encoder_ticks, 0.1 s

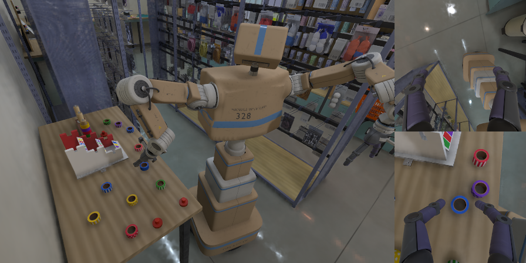R joints -31 123 -25 136 -60 -4 20, 22 -537 50, -52 -25 -82, -44 90 0, 59, tips 0 -38 146, 0 38 146. L joints 130 21 -125 76 -81 39 -133, 453 280 234, 0 0 -100, 0 -100 0, 126, tips 0 75 146, 0 -74 147. Torso joints 496. Base. Camera 758 -560 772, -74 30 -60, 34 94 5
1695,3443,1766,3600,1367,1999,2272,59,0,-38,146,0,38,146,3526,2289,621,2915,1127,2492,532,126,0,75,146,0,-74,147,496,0,0,2048

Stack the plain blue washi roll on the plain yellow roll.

1620,3406,1820,3570,1360,1971,2278,51,0,-33,146,0,33,146,3527,2289,621,2915,1127,2492,532,126,0,75,146,0,-74,147,496,0,0,2048
